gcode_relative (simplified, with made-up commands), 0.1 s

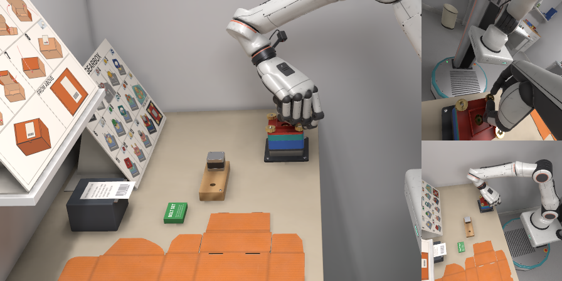R 437 -202 885, -4 2 -100, -76 65 4, 7, tips 24 46 154, 25 85 157, 9 63 91, -14 60 81, -31 59 73. Base. Camera 423 1433 1677, 13 -89 -44, -99 -11 -9

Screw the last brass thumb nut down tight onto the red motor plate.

G91 G1 X-0.4 Y0.0 Z0.1 A0.1 B0.1 C-3.6 S0.0
M100 (thumb) -1.2 -5.1 2.1
M100 (index) -1.0 4.9 2.0
